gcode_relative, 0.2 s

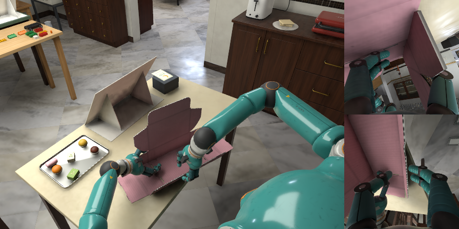R 455 47 82, 29 12 -95, -96 1 -29, 36, tips 0 -28 145, 12 23 146, -12 27 146. L 598 109 36, 24 -83 -50, 91 2 41, 53, tips 0 36 145, 12 -33 145, -12 -34 146. Base. Camera -60 413 897, 65 -40 -64, -51 -86 1

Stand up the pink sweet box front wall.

T1 G91 G1 X-6.0 Y-34.7 Z23.3 A-2.0 B0.8 C0.6 S52.7
T1 M100 (thumb) 0.0 -9.5 0.0
T1 M100 (index) 0.0 11.9 1.0
T1 M100 (middle) 0.0 9.2 1.0
T2 G91 G1 X0.0 Y0.0 Z0.0 A0.2 B-0.1 C0.3 S50.3
